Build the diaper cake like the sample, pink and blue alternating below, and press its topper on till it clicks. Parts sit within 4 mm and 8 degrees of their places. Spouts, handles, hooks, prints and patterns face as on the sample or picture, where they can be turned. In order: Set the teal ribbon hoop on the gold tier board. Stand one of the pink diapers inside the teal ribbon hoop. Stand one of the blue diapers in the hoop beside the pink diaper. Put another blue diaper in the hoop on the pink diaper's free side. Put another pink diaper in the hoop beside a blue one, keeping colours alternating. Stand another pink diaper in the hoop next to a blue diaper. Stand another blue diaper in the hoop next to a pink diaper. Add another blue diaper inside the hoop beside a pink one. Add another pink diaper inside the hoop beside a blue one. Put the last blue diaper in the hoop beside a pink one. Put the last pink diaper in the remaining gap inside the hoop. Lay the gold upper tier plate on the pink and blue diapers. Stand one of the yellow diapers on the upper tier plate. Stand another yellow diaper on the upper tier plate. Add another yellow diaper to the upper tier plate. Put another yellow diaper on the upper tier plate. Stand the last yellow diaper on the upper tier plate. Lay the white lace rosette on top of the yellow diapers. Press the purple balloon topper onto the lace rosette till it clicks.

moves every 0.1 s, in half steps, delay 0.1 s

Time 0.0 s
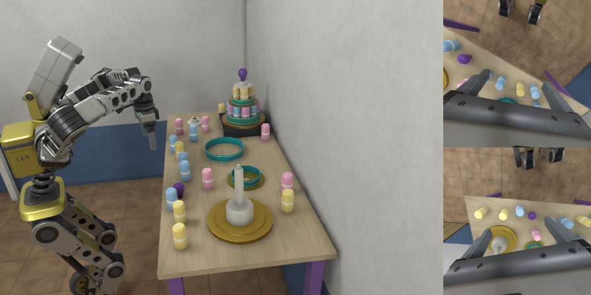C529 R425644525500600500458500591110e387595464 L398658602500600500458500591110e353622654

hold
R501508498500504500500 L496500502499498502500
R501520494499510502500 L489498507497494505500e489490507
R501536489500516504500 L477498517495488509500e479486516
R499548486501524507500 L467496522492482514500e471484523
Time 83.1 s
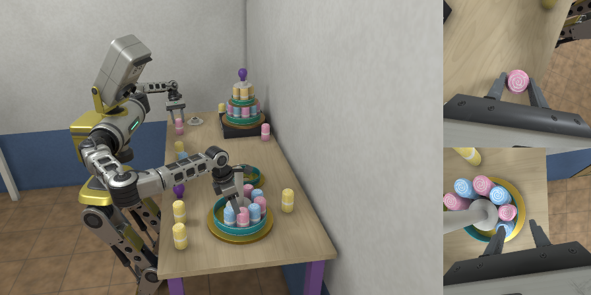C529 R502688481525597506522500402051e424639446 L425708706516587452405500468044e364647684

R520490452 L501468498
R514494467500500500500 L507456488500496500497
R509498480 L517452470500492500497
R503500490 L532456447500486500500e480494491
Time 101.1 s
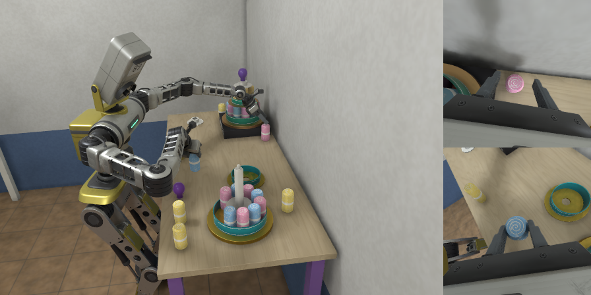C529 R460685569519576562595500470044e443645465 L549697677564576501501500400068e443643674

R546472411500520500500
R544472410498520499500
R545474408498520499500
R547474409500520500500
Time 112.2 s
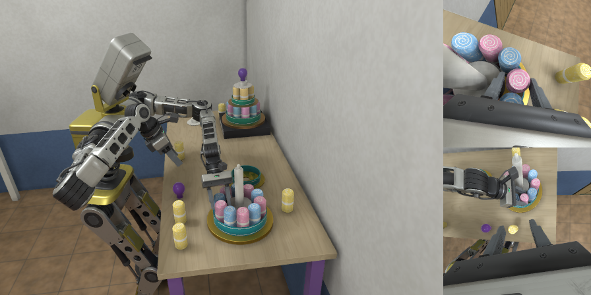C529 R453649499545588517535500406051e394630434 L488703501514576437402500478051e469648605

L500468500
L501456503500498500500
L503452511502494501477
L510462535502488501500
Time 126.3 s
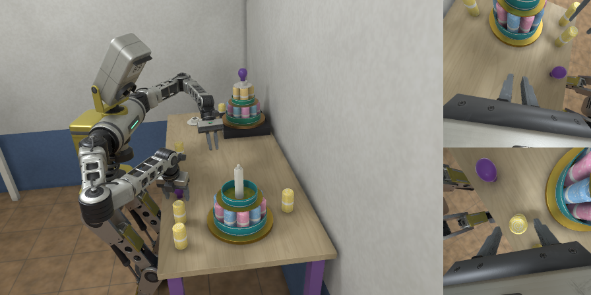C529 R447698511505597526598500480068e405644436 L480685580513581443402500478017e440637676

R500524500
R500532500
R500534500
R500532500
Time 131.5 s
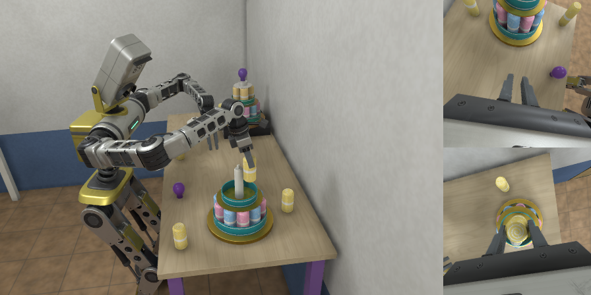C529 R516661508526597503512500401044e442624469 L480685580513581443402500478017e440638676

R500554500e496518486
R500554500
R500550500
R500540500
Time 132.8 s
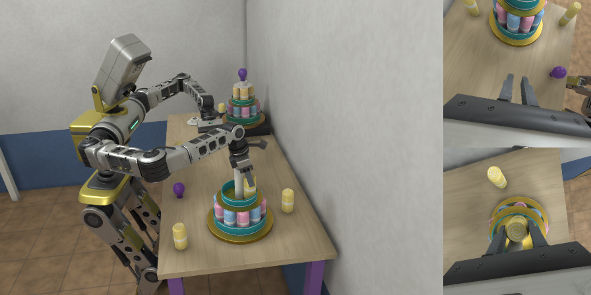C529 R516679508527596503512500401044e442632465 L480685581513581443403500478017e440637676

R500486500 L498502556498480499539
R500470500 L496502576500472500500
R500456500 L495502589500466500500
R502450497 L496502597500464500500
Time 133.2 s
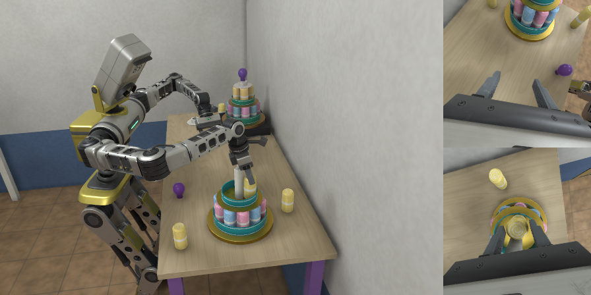C529 R516675507527596503512500401051e442631465 L480685595523580445408500461068e429639683

R512460479 L494504600500464500500
R522476462 L496504601499464497500
R531498442 L496502601499464497500
R535512426 L496502601500464500500e408514503
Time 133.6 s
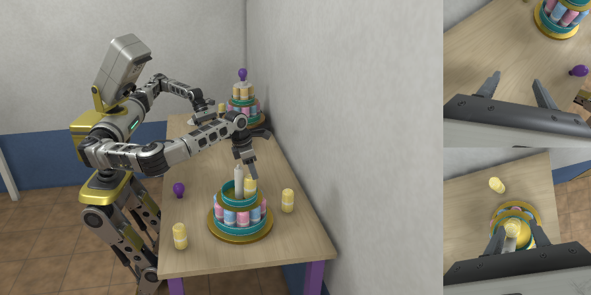C529 R519668502527596503512500401051e442628466 L479686617539580453423501437068e407641690

R524524417 L494504600499464502500
R504530415 L496502601500464500500
R474530421 L495502603500462500500
R446530433 L493502602501462498500e435510489
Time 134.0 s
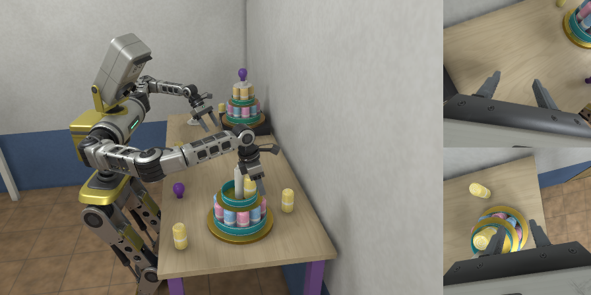C529 R522673483526596503512500401051e440630463 L478687640550579465443500418068e387644691

R435532445 L493502602501464498500e445510487
R438536456 L492502603500464500500e452508487
R455538470 L494502604500464500500e459506488
R473538482 L492504603501462498500e470504488
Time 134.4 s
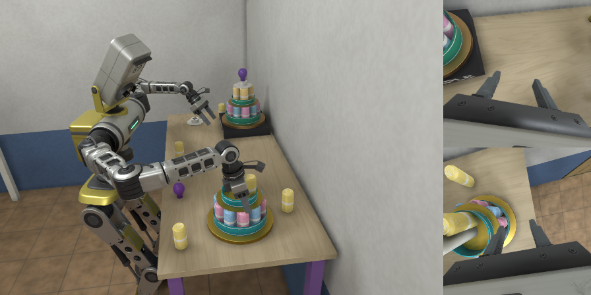C529 R509680472527596503512500401051e427635449 L476687662558579481468500405068e374646688

R488530493 L493504602501462498500e471502490
R497520498 L493502602500464500500e481500494
R498510499 L494502604500464500500e489502496
L495502605501464498500e497500498
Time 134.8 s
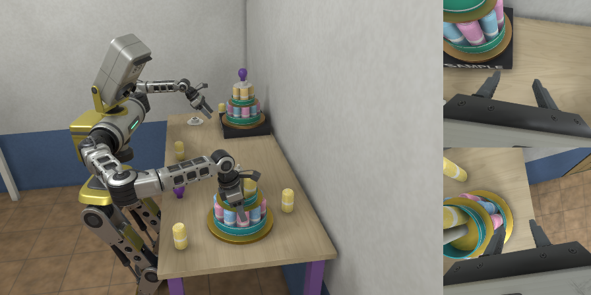C529 R506686471527596503512500401051e424637446 L474687685562579498496500400068e368647686

L498504605501462498500e502500501
L501502604501462498500e513498505
L506502602501464498500e525494509
L509502602501464498500e533496512
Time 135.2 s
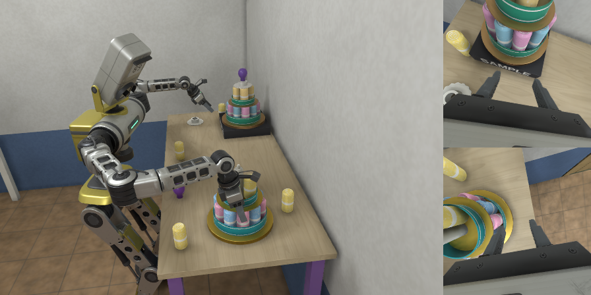C529 R506686470527596503512500401051e423637446 L474688709561578515524500403068e369646686

L514502602501462498500e539494513
L519502600502462501500e549492514
L524502599502464501500e563496515
L531502596501464498500
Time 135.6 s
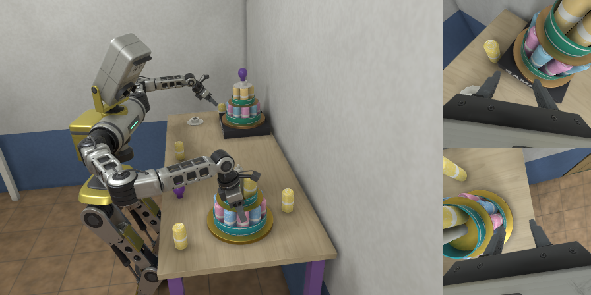C529 R506686470527596503512500401051e423637446 L477689731554578532550500414068e378645689

L535504596501462498500
L536506591503462499500
L535510584503466499500
L530514572503470499500
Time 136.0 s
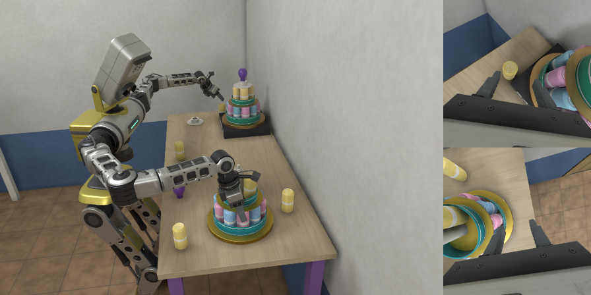C529 R506686470527596503512500401051e423637446 L485690752544577546572500431068e395643691

L521520549503480499500
L510526524502488501500
L504526509500494500500
L502522504
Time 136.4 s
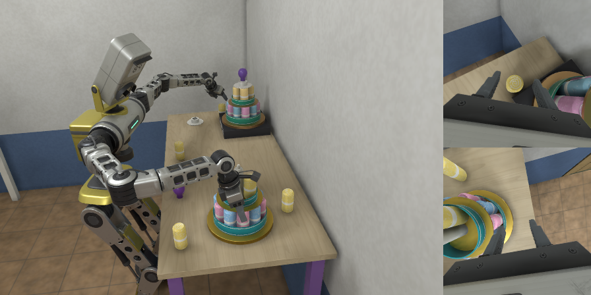C529 R506686470527596503512500401051e423637446 L488695761537577553581501442068e410642690

L500512500
hold
hold
L500500500
hold
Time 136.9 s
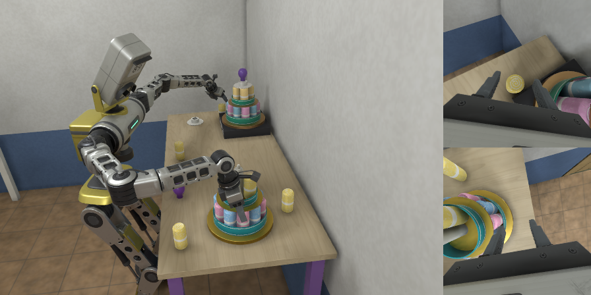C529 R506686470527596503512500401051e423637446 L488697761537576553581500442068e411642690

hold
L501512498
L501524498
L501532498
L501536498
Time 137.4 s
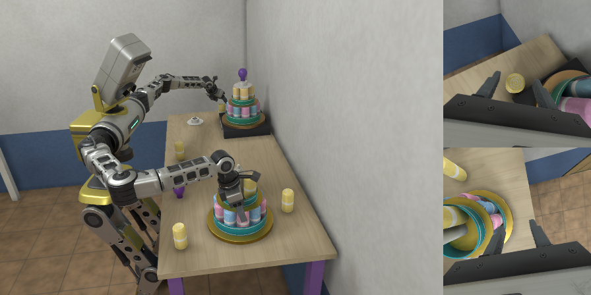C529 R506686470527596503512500401051e423637446 L488700761537576553581500442068e412642689

L501532498
L500526500
L500518500
L500514500
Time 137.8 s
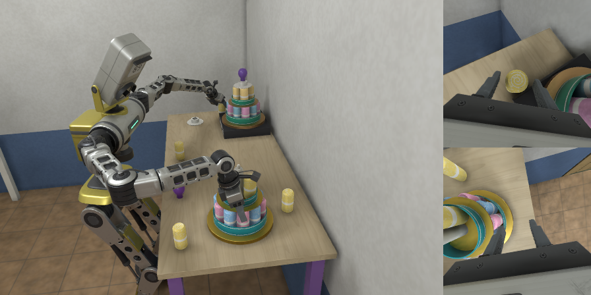C529 R506686470527596503512500401051e423637446 L488707761537576553581500442068e414643689

L500508500
hold
hold
L500500500500498500473
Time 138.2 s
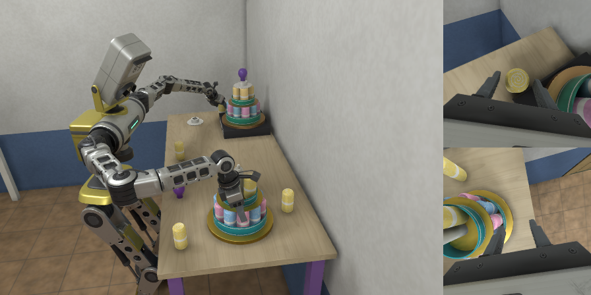C529 R506686470527596503512500401051e423637446 L489708761537576553581500442068e415644689

hold
hold
hold
hold
L499500502500502500497
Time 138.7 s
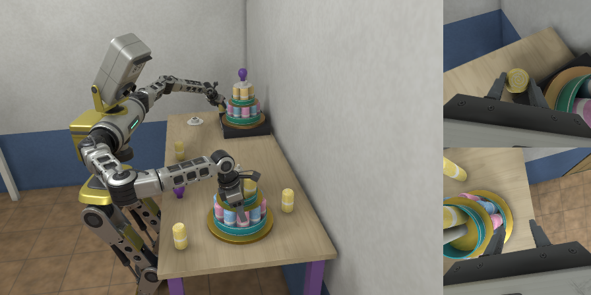C529 R506686470527596503512500401051e423637446 L489708761537576553582500442044e415644689

L499500502500500500497
L500500500500500500497
L501500498500500500497
L500500500500500500497
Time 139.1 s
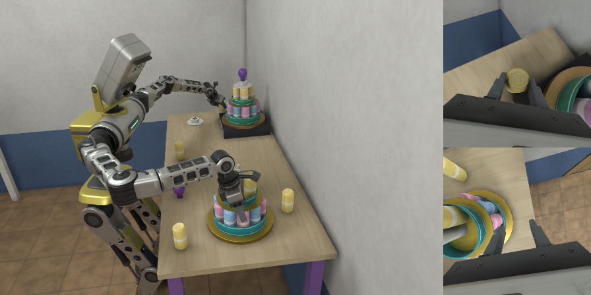C529 R506686470527596503512500401051e423637446 L489708761537576553581500442044e415644689

L500496500500500500497
L500482500500500500497
L498464499499502502497
L499440497500510500500
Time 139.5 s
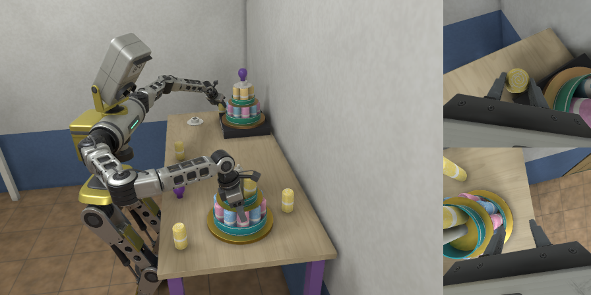C529 R506686470527596503512500401051e423637446 L488706761537577553581501442044e414643689

L500424491500518500500
L499412474498524499500
L498410455500528500500
L492422433500530500500e438510504
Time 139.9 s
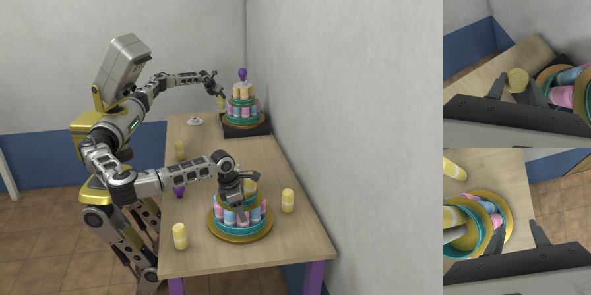C529 R506686470527596503512500401051e423637446 L488688757544577546572500431044e406641690

L488438415500530500500e435518502
L486458403500530500500
L486474395500530500500
L486484391497532501500
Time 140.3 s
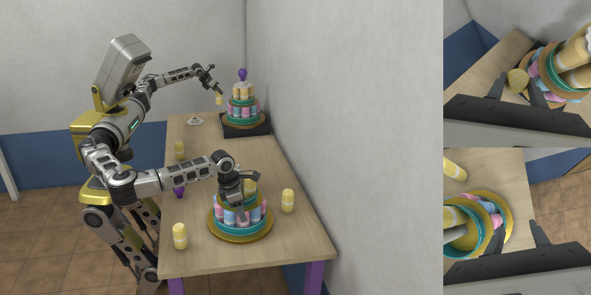C529 R506686470527596503512500401051e423637446 L485676738554576536555501416044e392644691

L487488389497532501497e456512493
L488488387497530501497e463514493
L492488388497530501497e473508494
L497488388500530500497e480504495
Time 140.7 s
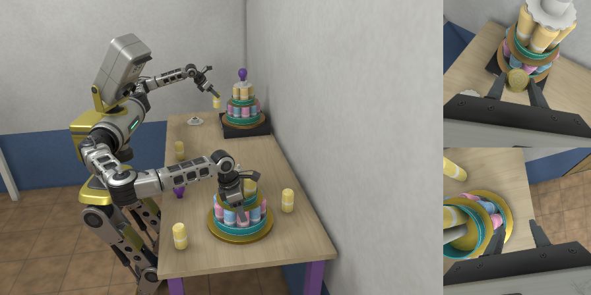C529 R506686470527596503512500401051e423637446 L482672714560577522534500406044e381647690

L501488385500532500497e490506497
L503488385497532501497e503504499
L507486387497530501497
R500502500 L510486389497530501497
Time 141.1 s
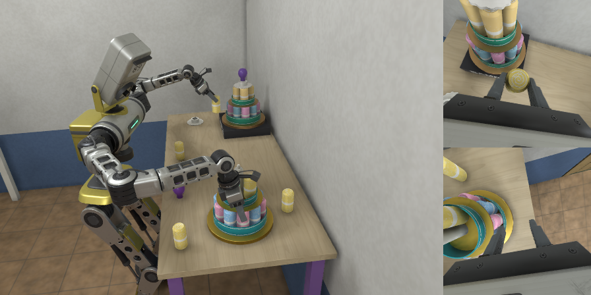C529 R506686470527596503512500401051e423637446 L482669689564577508511501401044e378648689

L513486388499530502497
L516486390500530500497e542494508
L518486391498530499497
L520484392498530499497
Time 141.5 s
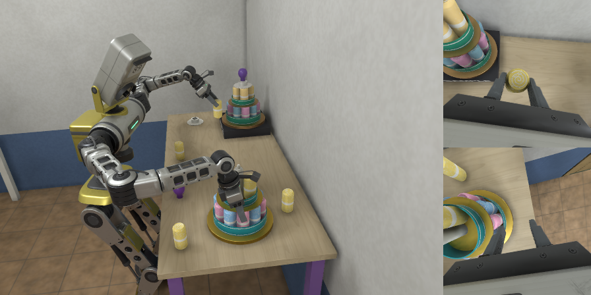C529 R506687470527596503512500401051e423638446 L485666665564577493489501401044e384646690

L520484392500530500497
L520484392500530500497
L520484392499530502497
L519484394499530502497
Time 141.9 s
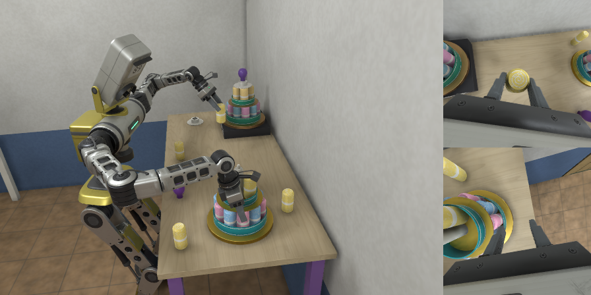C529 R506686470527596503512500401051e423638446 L490662641560577479466501406044e398642691

L519484394498530499497
L519484394498530499497e581476479
L520484392500530500497e584468474
L519484394500530500497
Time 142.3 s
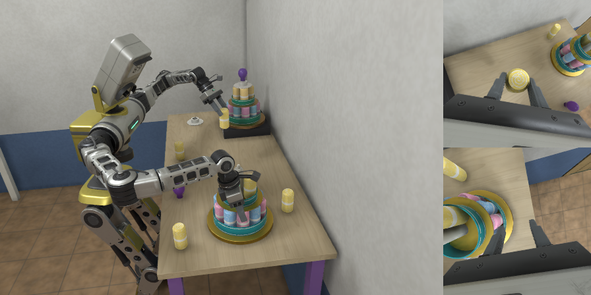C529 R506686471527596503512500401051e423637446 L494659617554577465446500416044e416638688

L517484393500530500497
L517484393498530499497
L516484394498530499500
L518484395498530499500e573476440
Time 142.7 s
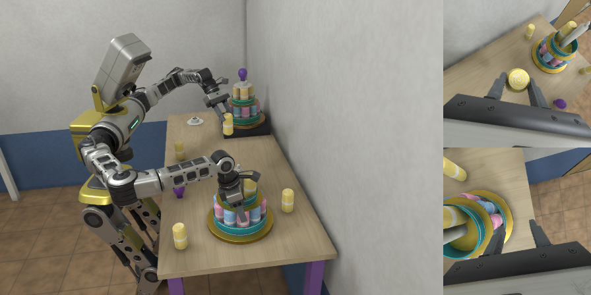C529 R506686470527596503512500401051e423637446 L498655593544577454428500431044e435632679

L518482395500530500500
L516482394501530498500
L516484394499530497497
L518484395498528499497
